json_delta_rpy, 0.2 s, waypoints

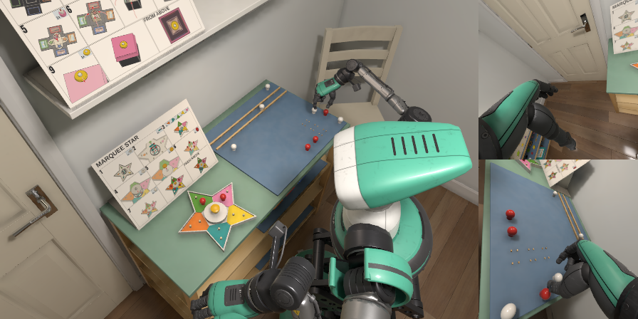R 196 -636 85, 1 0 -100, 94 33 1, 24, tips 15 19 125, 15 74 126, 6 44 74, -10 40 66, -21 39 60. L 381 371 427, 0 0 -100, -99 -16 0, 96, tips 15 12 123, 21 -106 124, 4 -106 125, -13 -107 122, -28 -104 102. Base. Camera 317 569 1158, 13 -61 -78, -98 -20 0

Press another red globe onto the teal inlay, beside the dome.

{"right": {"position": {"x": -21.3, "y": -25.9, "z": -14.3}, "rotation": {"roll": -0.2, "pitch": 0.4, "yaw": 0.0}, "grip": 0.26, "thumb": {"thumb_x": 0.1, "thumb_y": 0.1, "thumb_z": 0.0}, "index": {"index_x": 0.4, "index_y": 0.4, "index_z": 0.0}, "middle": {"middle_x": 0.0, "middle_y": 0.1, "middle_z": -0.3}, "ring": {"ring_x": -0.1, "ring_y": 0.0, "ring_z": -0.3}, "little": {"little_x": 0.2, "little_y": 0.0, "little_z": 0.1}}, "base": {"forward": -0.1, "left": 0.0, "turn_left": 0.0}}
